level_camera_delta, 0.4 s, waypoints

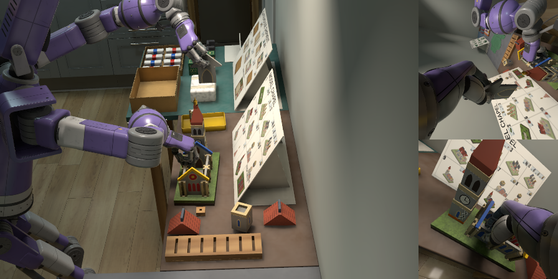R -146 1094 1461, 7 100 2, 100 -7 -6, 5, tips 14 34 124, 22 55 126, 6 55 125, -9 34 66. L -64 785 1576, 64 77 -4, 6 0 100, 1, tips 16 -38 124, 23 -54 125, 9 -54 125, -9 -34 65. Base. Camera 1166, -4 57 82, 100 7 0

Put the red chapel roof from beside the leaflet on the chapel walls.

R496432482499497501520t501492500i501512499m501512500r499506501 L515547449500500500499t503473487i498513494m496513493r500500500
